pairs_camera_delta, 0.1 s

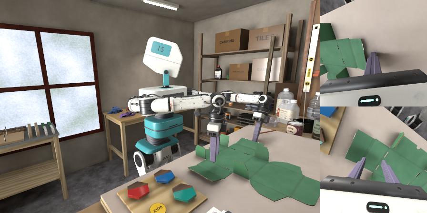R 249 224 780, 2 98 22, 48 -20 85, 59. L 587 209 1054, -27 96 -2, 73 21 64, 0. Base. Camera 502, -3 -98 -22

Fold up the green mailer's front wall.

R: position x=+25 y=+2 z=+21 rotation rx=-0.5 ry=-8.2 rz=-2.3 grip=+11 | L: position x=+0 y=-1 z=-1 rotation rx=-0.1 ry=+0.0 rz=+0.1 | base forward=+0 left=+0 turn_left=+0.0
